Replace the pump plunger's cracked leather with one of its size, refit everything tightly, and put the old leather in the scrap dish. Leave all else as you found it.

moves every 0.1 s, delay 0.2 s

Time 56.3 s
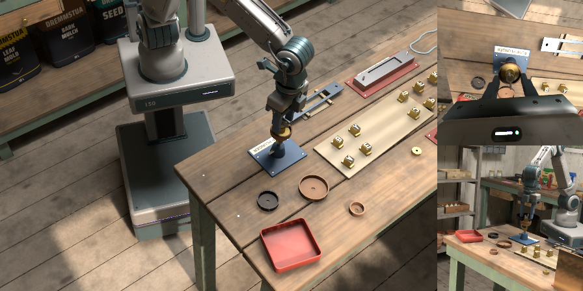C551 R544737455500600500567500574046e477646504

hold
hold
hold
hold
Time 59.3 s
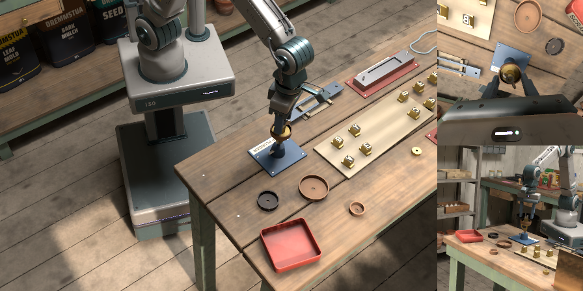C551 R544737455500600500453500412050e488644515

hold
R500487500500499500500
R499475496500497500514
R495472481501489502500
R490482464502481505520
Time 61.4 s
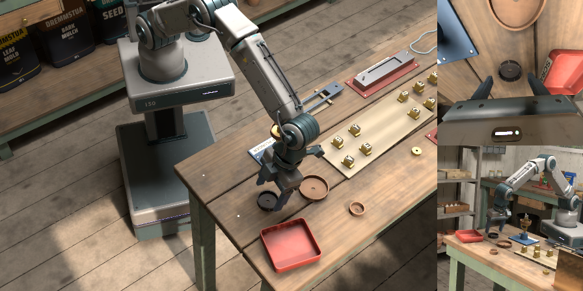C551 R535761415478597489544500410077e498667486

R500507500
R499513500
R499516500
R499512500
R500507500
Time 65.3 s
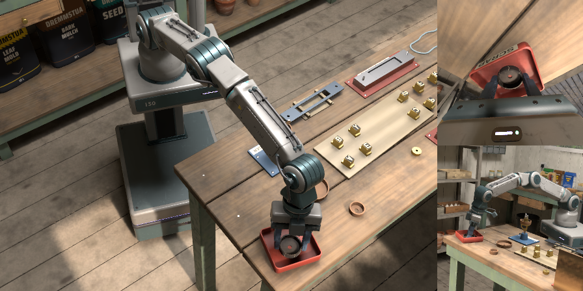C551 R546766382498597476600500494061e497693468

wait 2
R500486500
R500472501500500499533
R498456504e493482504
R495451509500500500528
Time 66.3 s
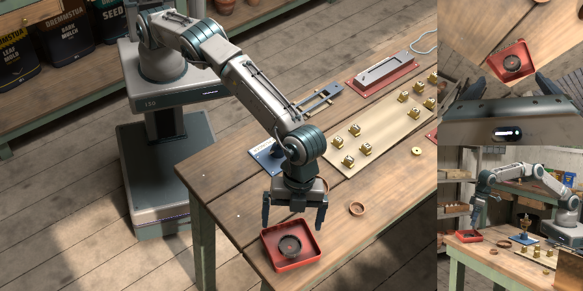C551 R544746386499597475600500494110e493682472

R494487511
R497495504
hold
hold
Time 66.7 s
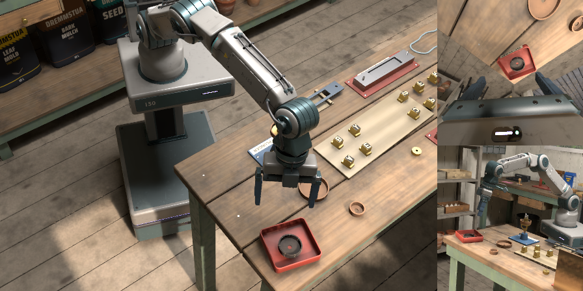C551 R540735394499597475600500494110e488669479

hold
hold
hold
hold
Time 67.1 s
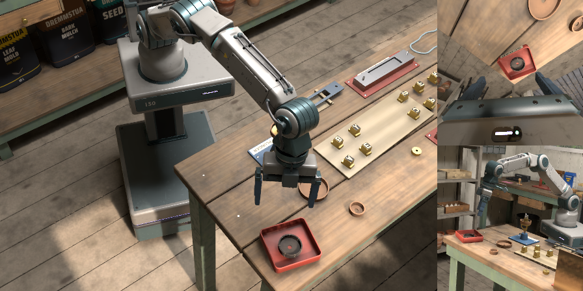C551 R540735394499597476600500494110e488669479

hold
hold
hold
hold
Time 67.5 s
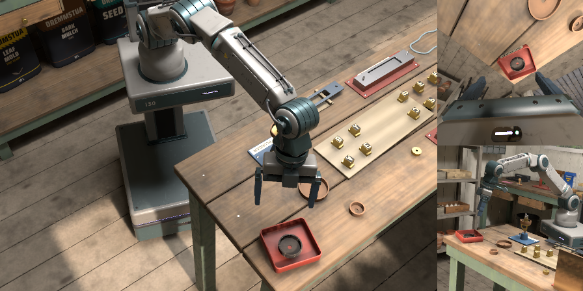C551 R540735394499597476600500494110e488669479

done
